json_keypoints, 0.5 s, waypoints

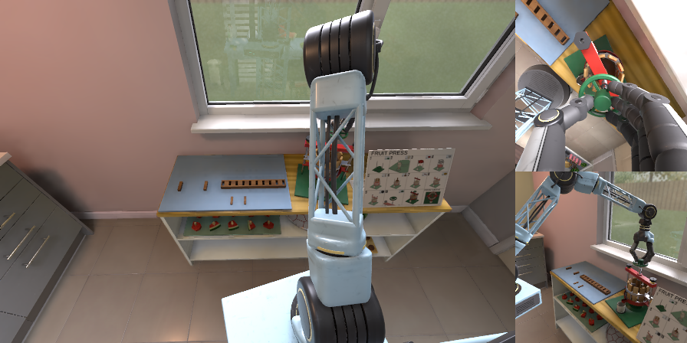R 683 -401 365, 0 0 -100, 52 -86 0, 27, tips 0 -24 176, 30 20 178, 0 26 179, -30 20 178. Camera 18 181 918, 66 -19 -72, -28 -96 0
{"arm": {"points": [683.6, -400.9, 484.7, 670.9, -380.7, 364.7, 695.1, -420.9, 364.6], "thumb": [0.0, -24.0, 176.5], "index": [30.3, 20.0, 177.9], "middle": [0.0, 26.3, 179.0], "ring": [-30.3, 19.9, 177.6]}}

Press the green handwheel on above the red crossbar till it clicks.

{"arm": {"points": [683.9, -410.4, 486.0, 675.0, -396.8, 366.0, 691.7, -423.8, 365.9], "thumb": [0.0, -19.1, 175.0], "index": [30.3, 18.9, 176.8], "middle": [0.0, 18.3, 176.7], "ring": [-30.3, 19.5, 176.6]}}
